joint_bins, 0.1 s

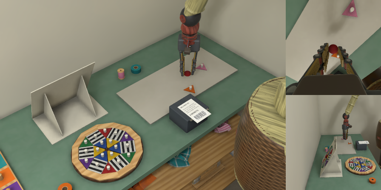R joints 23 30 37 88 -1 24 42, 539 -216 82, 0 -1 -100, -90 -44 0, 29. Torso joints 369. Camera -23 866 1066, 44 -58 -68, -82 -57 -5

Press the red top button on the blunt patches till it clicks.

117 126 129 131 127 127 137 40 128
